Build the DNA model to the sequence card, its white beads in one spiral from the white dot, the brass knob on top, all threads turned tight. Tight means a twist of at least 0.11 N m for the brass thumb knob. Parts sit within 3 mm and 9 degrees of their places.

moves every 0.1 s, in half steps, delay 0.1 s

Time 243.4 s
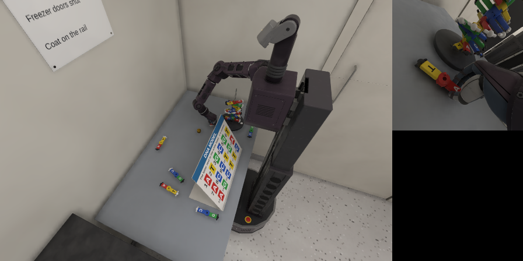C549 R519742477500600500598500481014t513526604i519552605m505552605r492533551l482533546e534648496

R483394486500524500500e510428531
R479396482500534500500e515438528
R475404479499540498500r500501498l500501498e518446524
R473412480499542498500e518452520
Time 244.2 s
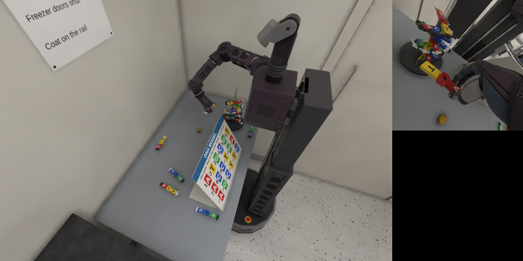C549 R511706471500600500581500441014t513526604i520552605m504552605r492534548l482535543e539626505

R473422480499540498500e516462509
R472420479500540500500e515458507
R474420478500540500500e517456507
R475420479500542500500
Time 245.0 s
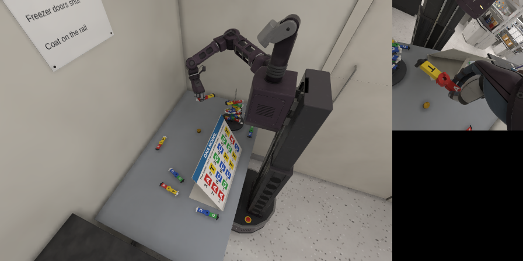C549 R500674464500600500536500407014t513526604i520552605m504552605r491535547l482535543e546610509

R477428478500536500500
R481442483500530500500
R487460489500520500500
hold
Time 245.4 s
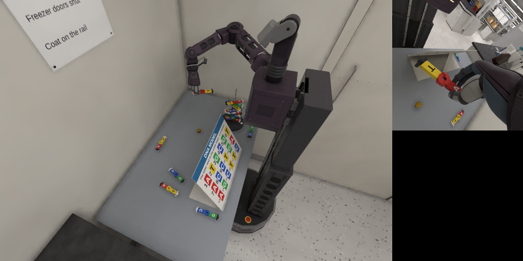C549 R495660460500600501512501401014t513526604i520552605m504552605r491535547l482535543e549602508

hold
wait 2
R501498497
B500500498
B498501490
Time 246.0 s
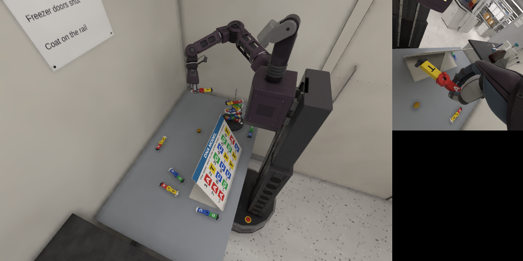C549 R494657460500600500508500400014t513526604i520552605m504552605r491535547l482535543e549601508

B497502478
B495504466
B493505456
B492505446
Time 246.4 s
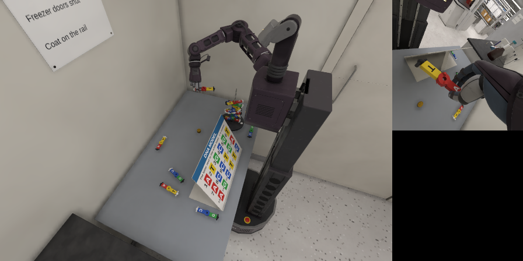C549 R499657464500600500502500400014t513526604i520552605m504552605r491535547l482535543e556601508

B491506437
Rt501519493i498489496r500501500 B490507432
R500500497 B489508426
B489508423
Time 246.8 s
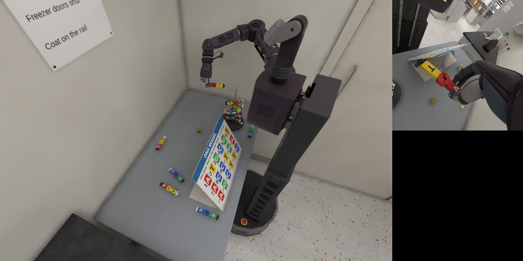C549 R515657474500600500484500401014t513526604i520552605m504552605r491535547l482535543e579601507

B489509420
B489509421
B489508424
B489507428
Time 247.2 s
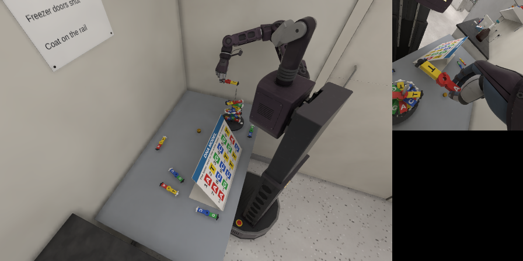C549 R538657482500600500461500408014t513526604i519552605m504552605r491536547l482535543e608601500

B490507432
B491506439
B493505449
B494504459
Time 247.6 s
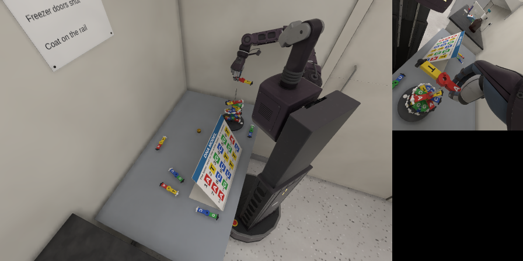C549 R558657485500600500443500418014t513526604i519552605m504552605r491536547l482535543e631601488

B496503469
B497502480
B499501492
hold
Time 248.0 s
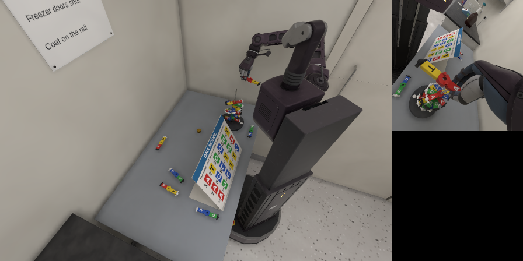C549 R568657485500600500436500424014t513526604i519552605m504552605r491536547l482535543e641601481

hold
Rt500518494
hold
hold
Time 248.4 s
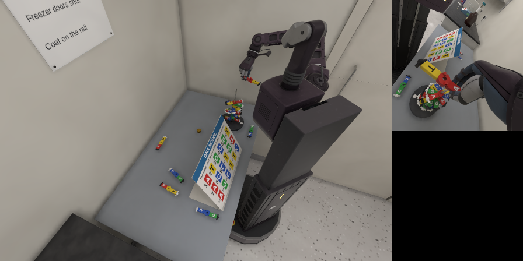C549 R569657485500600500435500424014t512526604i519552605m504552605r491536547l482535543e641601481

R497498497500508500500
R494500498500518500500
R494500498500528500500
R494498498500534500500
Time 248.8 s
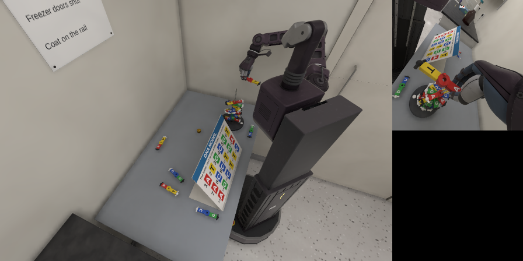C549 R568657485500600500431500427014t512525604i519551605m504552605r491536547l482535543e642601480

R494498498500538500500t502519493e526502491
R492498500500540500500
R492498500500540500500
R492498498502540501500
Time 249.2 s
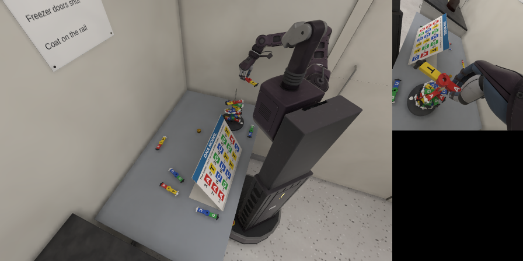C549 R567657485500600500415500447014t512525604i519551605m504552605r491536547l482535543e646601479

R492498498502540501500
R492500498500540500500
R492500500500538500500
R492498500500538500500e507484490
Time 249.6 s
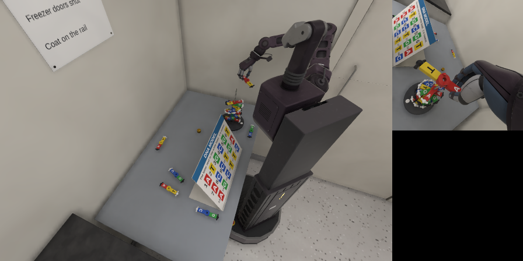C549 R566657486500600500404500472014t512525604i519552605m504552605r491536547l482535543e649597476

R492498500500540500500e507486492
R492500498500540500500e504488493
R492500498500540500500e500486494
R490498497500540500500e497488495
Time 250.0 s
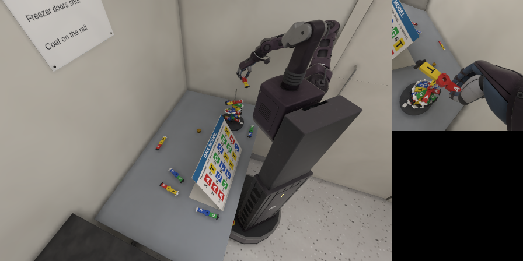C549 R564657486500600500400500502014t512525604i519552605m504552605r491536547l482535543e649593474

R490498499500540500500e494492498
R492500500500540500500t503519493e496496501
R492500500500540500500e493502504
R492500500500540500500e494508507
